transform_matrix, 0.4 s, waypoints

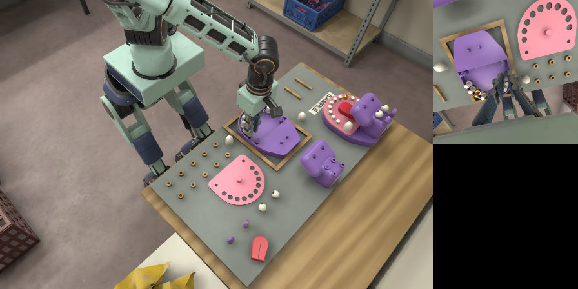R 425 46 79, 0 0 -100, 1 -100 0, 12. Base. Camera 741 -418 865, -38 38 -85, 70 71 0
matrix: 1.000 0.005 -0.001 0.425 0.005 -1.000 0.000 0.046 -0.001 0.000 -1.000 0.079; gripper: 0.012
base: 0.000 0.000 0.000

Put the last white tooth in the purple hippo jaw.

matrix: 1.000 0.006 -0.001 0.424 0.006 -1.000 0.000 0.045 -0.001 0.000 -1.000 0.075; gripper: 0.000
